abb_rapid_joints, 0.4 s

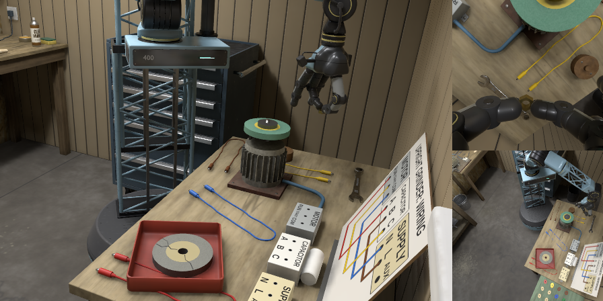R joints 2 46 49 99 -42 55 -122, 644 358 219, 1 -1 -100, -99 -11 -1, 9, tips 0 -19 158, 30 95 176, 0 14 160, -30 97 176. Torso joints 564. Base. Camera 1642 -234 575, -87 28 -40, 28 96 7
MoveAbsJ [2.1,45.6,49.0,99.1,-42.2,55.0,-122.3], vmax, fine, tool0;
g_MoveTo 9.4;
Set_thumb [0.0,-19.0,158.2];
Set_index [30.3,94.9,176.0];
Set_middle [0.0,13.6,160.0];
Set_ring [-30.3,96.6,176.0];
Set_torso [564.1];
Set_base [0.0,0.0,0.0];

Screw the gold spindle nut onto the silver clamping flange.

MoveAbsJ [13.6,44.4,54.3,106.5,-45.3,54.1,-140.6], vmax, fine, tool0;
g_MoveTo 0.0;
Set_thumb [0.0,-14.1,155.8];
Set_index [30.3,94.6,176.1];
Set_middle [0.0,5.7,155.9];
Set_ring [-30.3,96.3,176.1];
